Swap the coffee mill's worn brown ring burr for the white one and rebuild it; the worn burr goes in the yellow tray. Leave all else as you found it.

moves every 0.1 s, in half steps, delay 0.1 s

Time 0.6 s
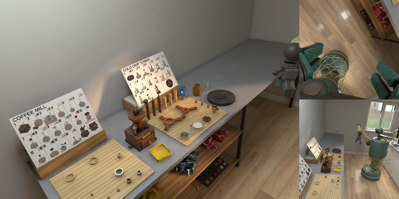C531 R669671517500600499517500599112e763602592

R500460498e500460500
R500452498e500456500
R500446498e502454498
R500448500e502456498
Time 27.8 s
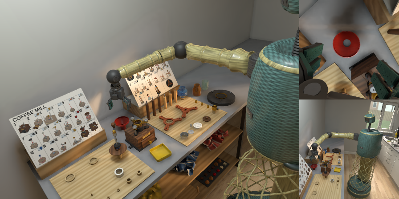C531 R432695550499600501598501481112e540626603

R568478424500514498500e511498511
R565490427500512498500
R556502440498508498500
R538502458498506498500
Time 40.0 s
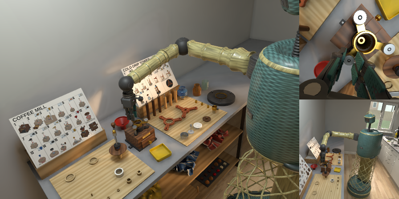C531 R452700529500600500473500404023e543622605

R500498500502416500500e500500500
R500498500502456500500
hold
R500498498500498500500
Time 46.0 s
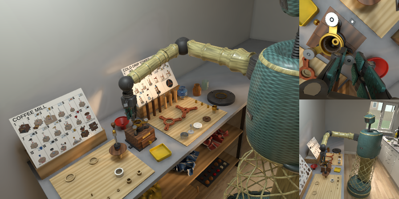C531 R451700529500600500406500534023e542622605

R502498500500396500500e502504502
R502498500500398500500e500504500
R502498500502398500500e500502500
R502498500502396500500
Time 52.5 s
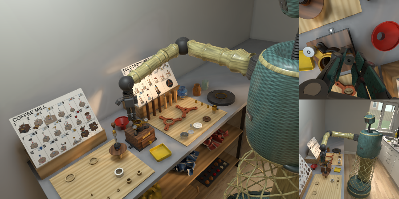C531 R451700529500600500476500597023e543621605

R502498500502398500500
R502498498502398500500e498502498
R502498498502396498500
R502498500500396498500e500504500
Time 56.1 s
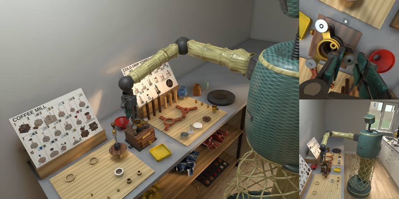C531 R451700529500600500431500572031e543621605

R500498498500600502500e498500498
R500498498500602502500
R502500498500602500500e500498500
R500500498500602500500e500500500
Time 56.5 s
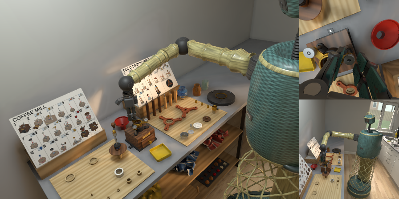C531 R452700529500600500499500600031e543621605

R500500500500602500500
R500500500500602500500e500498500
R500498498500602502500e502502502
R502500498500600502500
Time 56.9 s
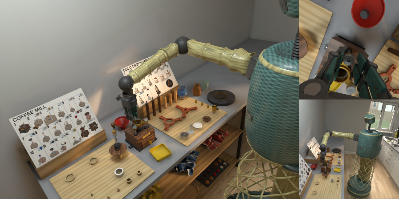C531 R452700529500600500569500573031e542621605

R502500500498600502500e502498502
R500498498498602500500e500504502
R500500500500602500500
R500500498500582500500
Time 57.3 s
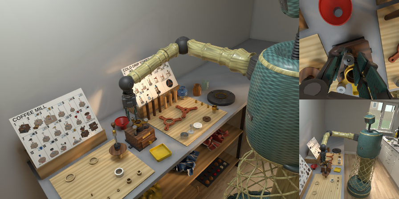C531 R452700529500600500600500506031e543621605

R502500498500542500500e502502502
hold
hold
hold
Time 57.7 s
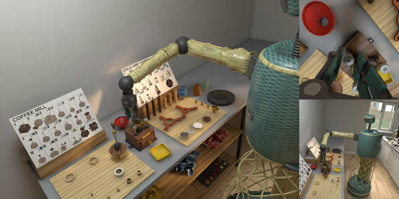C531 R452700529500600500595500468031e542621605

R500500498500500500488
R500500498500494500500
R500498500500458500500
R502498500500418500500e502500502
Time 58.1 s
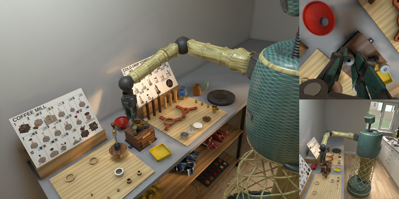C531 R451700529500600500595500470023e542620605

R502498500500398500500e502504502
R502498498502396500496e500504500
R502498498502396500500
R500498498500396500500e500500500
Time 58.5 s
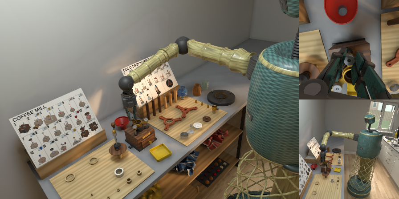C531 R451700529500600500593500537023e543621605

R502498498500398498500e500504500
R502498500502396498500e500504500
R502498500502396500500e500502500
R502498500502396500500e500502500
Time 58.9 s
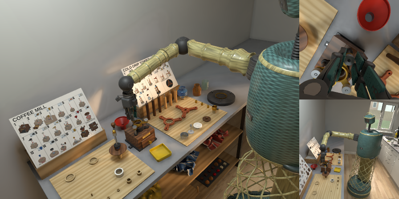C531 R451700529500600500541500591023e543621605

R502498500502398500500
R502498498502396498500e498500498
R502498498502396498500e498504498
R502498498502396500500
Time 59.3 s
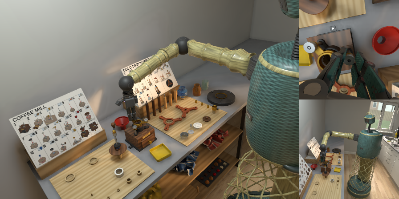C531 R451700529500600500466500594023e543621605

R502498500500396500500e500504502
R502498500500396500500
R502498500502398500500e500500500
R502496498502396500500e500508500
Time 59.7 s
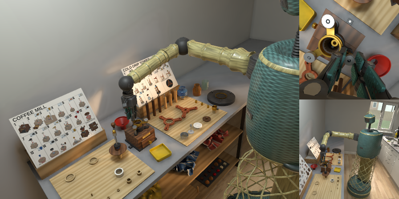C531 R451700529500600500410500543023e543622606

R500496498502396498500
R502496500500396498500e498500498
R502496500500396500500
R502496500500396500500e500500500
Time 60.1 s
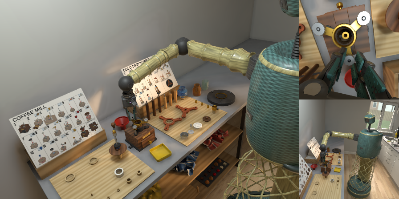C531 R451700529500600500405500468023e543622605

R502496500502396500500e500502500
R500498498502398500500
R500500498500396498500e500502500
R502498498500396498500
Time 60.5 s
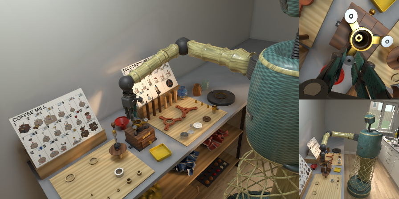C531 R452699529500600500455500411023e543622605

R502498500500398500500e502504502
R500498500500416500500
R500500498500456500500
hold
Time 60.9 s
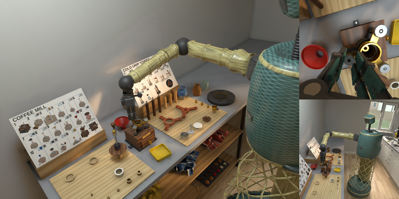C531 R452699529500600500525500403023e543623606

hold
R502498500
R502490500
R500472498500504500500
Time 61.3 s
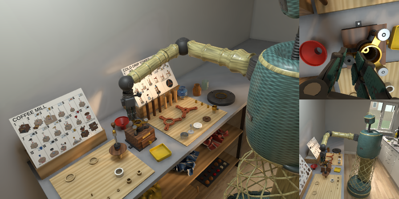C531 R452699529500600500530500405023e543622606

R506460481500520500500
R515462448500548500500e484482484
R525474417502568500500e471486471
R529486394502574500500e462488462
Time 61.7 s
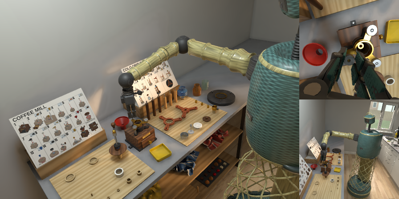C531 R453693524500600499513499401023e542619604

R532496386500574500500e457492456
R534500386498576500500e455492451
R534500386498576500500e457492450
R534500386498576500500e454490443
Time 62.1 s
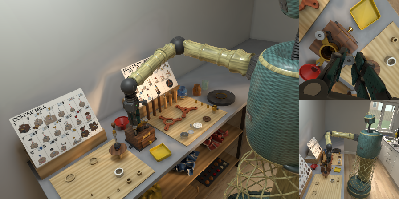C531 R460691501500600501458501409023e533617595

R534500384498576500500e453490439
R534500384498576500500e453494435
R533506390498578500500e455496432
R531520396500582500500e457502432
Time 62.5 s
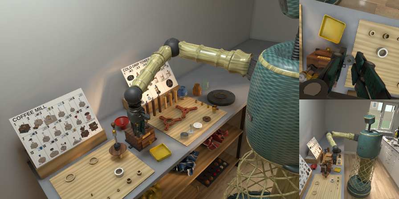C531 R467691476500600500416500445023e522615582

R527540411500586500500e461510436
R521566429498588502500e468524447
R513588452498588502500e476542460
R508606477498586500500e483554474
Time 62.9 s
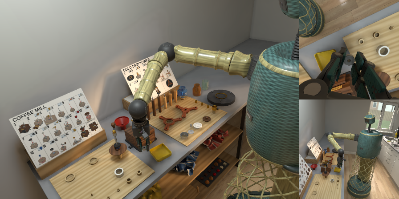C531 R473700457500600501400500506023e514617567

R501610492498578500500e491560487
R500604498498568502500e493558491
R500590500500556502500
R500562502500538502500e497534492
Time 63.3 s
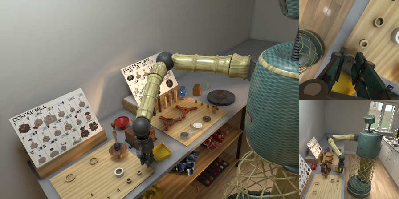C531 R474723454501600500420500560023e511629562

R500540502500520500500e500528498
R500526502e502522504
R500518502e500510498
R500508500500500502500e500500500
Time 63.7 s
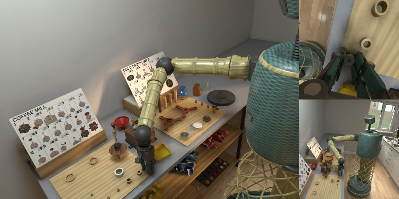C531 R474733454501600500432500573023e510636561

hold
hold
hold
R500500500
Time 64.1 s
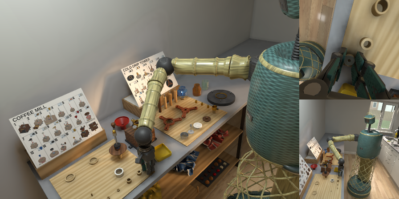C531 R474734454500600500432499573023e510635561

hold
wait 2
R500500500500500500510
hold
hold
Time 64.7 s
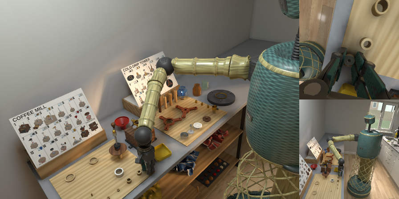C531 R474734454500600500432500573023e510635561

hold
R500496498
R500484498
R500466500500506500500
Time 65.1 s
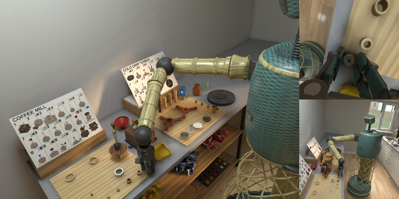C531 R474734454500600500432500573033e510635561

R500440500500524500500e503470512
R502420500498546500500e505468512
R502404500500562500500e508454515
R500392500500570500500e507448513
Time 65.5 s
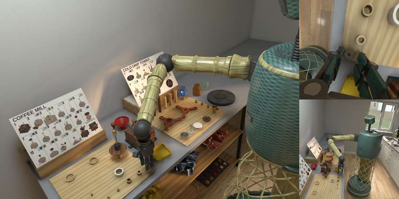C531 R474722454500600500446500584033e511630563

R502394504500574500500e509446513
R500396516500578500500e514442521
R500414538500582498500e524452538
R498432561498584500500e534464555
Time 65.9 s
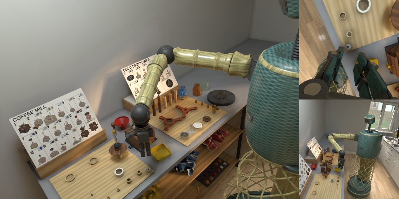C531 R474700456499600500498500600033e513618567

R499460585498582500500e544480570
R501478600500580498500e550488577
R499492609500576498500e554494577
R498498611500574500500e558496576
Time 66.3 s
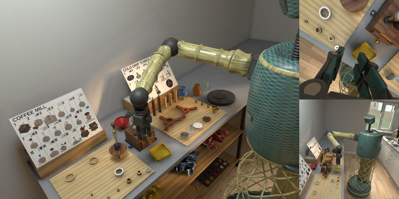C531 R473689472500600500556500583033e522612581

R499500609500572500500e560504574
R499500609500572500500e562504570
R499500609500572500500e563502566
R499498609502570500500e565502563
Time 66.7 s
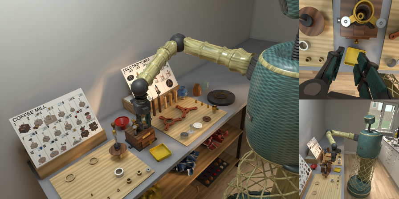C531 R473689496500600499591501541033e536612598

R500498599502564500500e560508556
R501500582500554500500e549506541
R500500556500540500500e533504527
R500500534502524500500
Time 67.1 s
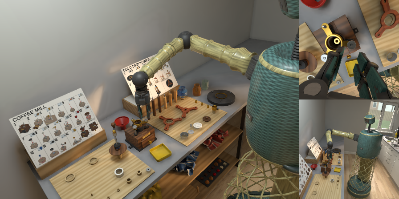C531 R473689518500600500600500494033e549614610

R499500514502510500500
hold
R500498498500500500500
hold
R500502498500500500497e498494500
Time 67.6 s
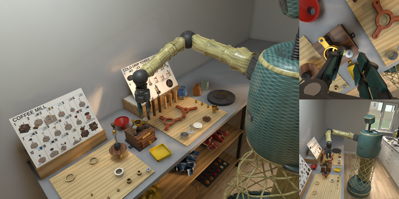C531 R473689522500600500599500483033e552614612

R500516498e496496498
R500530498e496504498
R502542500e496516498
R500540500e494516497
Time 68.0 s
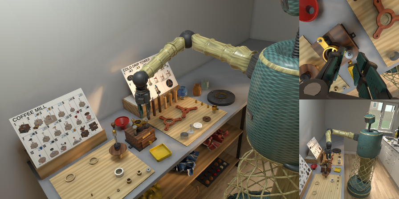C531 R473693522500600500599500483030e551614612

R500532498
R502522498
R502510498
hold
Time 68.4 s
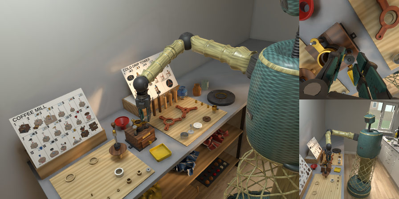C531 R473700522500600500599500483030e550616611

hold
R500498498500500500489
hold
hold
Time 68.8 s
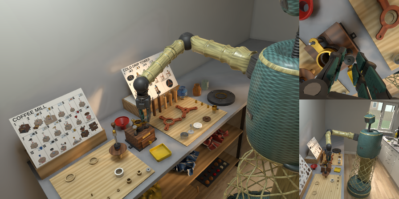C531 R473700522500600500599500483024e550616611

hold
R500500500500490500500
R500498500500452500500e500504500
R500498498500416500500
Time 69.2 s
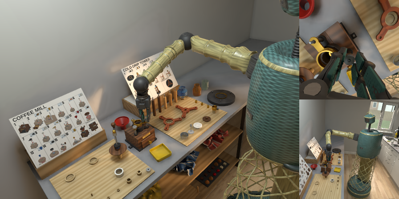C531 R473700522500600500600500490023e550616611

R500498498500400500500e500500500
R500498498502396500500
R500498498502396500500e498502498
R500498498502398500500
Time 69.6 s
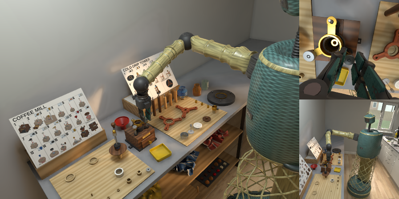C531 R473700522500600500580500560023e550616611

R500498500500396500500e502504502
R500498500500396498500
R500498500502396498500e498504498
R500498498502396500500
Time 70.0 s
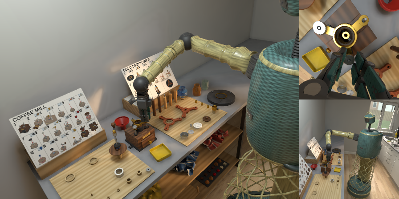C531 R473700522500600500515500599023e550617611

R500498498500396500500e500500500
R500498498500396500500e500500500
R500498500500398500500e500504500
R500498500500396500500
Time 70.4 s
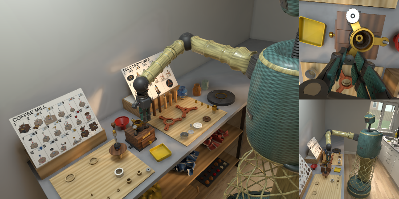C531 R473700522500600500442500582023e550617611

R500498500500396500500e500502500
R500498498502396500500
R500498498502396500500e498502498
R500498498500396500500
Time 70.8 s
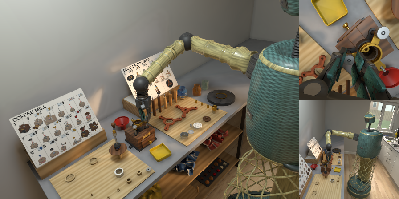C531 R473700522500600500402500518023e550617611

R500498500500396500500e502504502
R500498500500398500500
R500498500502398500500e500500500
R500498498502396500500
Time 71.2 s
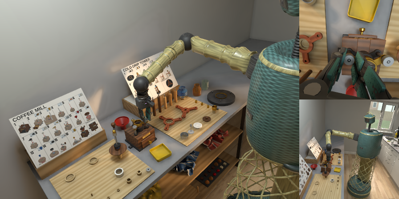C531 R473700522500600500417500444023e550617611

R500498498502396500500e498504498
R500498498500396498500
R500498500500396498500e498504498
R500498500500396500500
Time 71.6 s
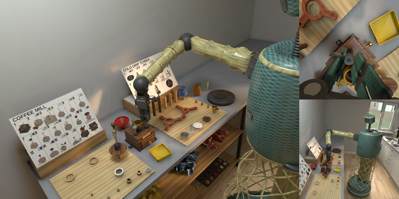C531 R473700522500600500480500402023e550617611

R500498500500396500500e500504500
R500498498502420500500
R500498498500460500500
hold
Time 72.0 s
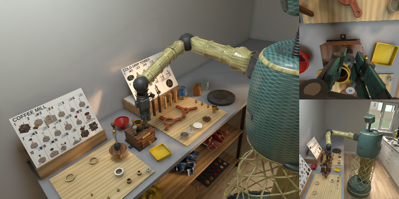C531 R473700522500600500543500410023e550618611

hold
R500498500500512500510
R500498500500528500508
R500500498500558502500e500502500
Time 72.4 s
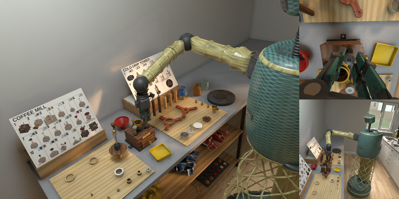C531 R473700522500600500539500408033e550617611

R502500498500588502500
R502500500500600500500e500502500
R500500500500600500500
R500500498500602500500e498502498
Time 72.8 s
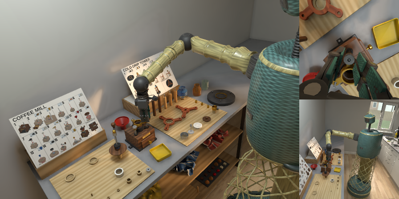C531 R473700522500600500477500403031e550617611

R500498498500602500500
R502500500500602502500e502500502
R502500500500600502500
R500500498498600500500e500502500
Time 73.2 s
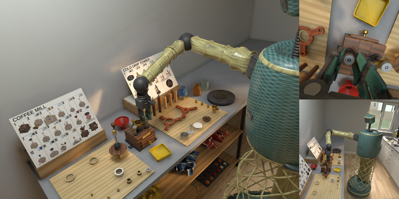C531 R473700522500600500416500446031e550617611

R498498498498602500500
R500498498500602500500e498502498
R502498498500602502500
R502500498500602502500e500502500
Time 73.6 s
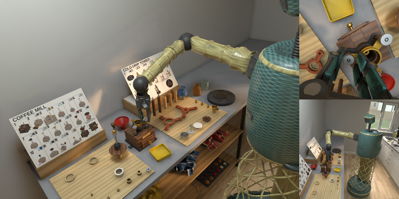C531 R473700522500600500402500518031e550617611

R500500500500602500500
R500500500500602500500e498502498
R500498498500600500500
R502500498498600500500e500502500
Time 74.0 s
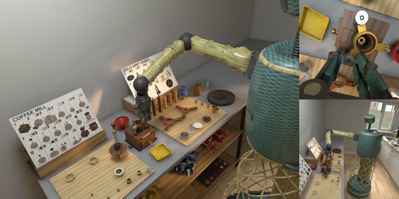C531 R473700522500600500441500581031e550617611

R500498500500602502500
R500500500500602502500e500502500
R500500498500602500500
R502500498498600500500e502502502
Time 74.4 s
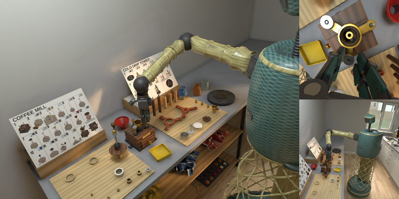C531 R473700522500600500513500599031e550617611

R500498498498600502500
R500498500500602500500e500498500
R500498500500602500500
R502502498500600500500e498502498
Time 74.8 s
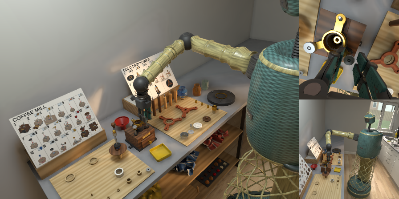C531 R473700522500600500578500563031e550616611

R502500498500602500500
R500500500500602502500e500502500
R500498498500582502500
R502500498498542500500
